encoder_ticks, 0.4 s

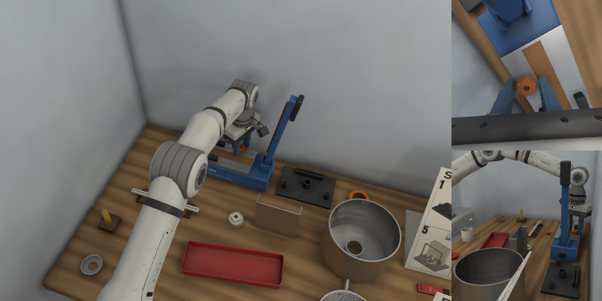R joints 6 58 54 0 68 112, 774 -72 93, 0 0 -100, -89 46 0, 35. Torso joints 452. Camera -16 -270 1062, 61 19 -77, 29 -96 -1
2113,2711,2660,2047,2821,3317,35,452

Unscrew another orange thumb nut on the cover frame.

2113,2710,2663,2048,2817,3325,0,452
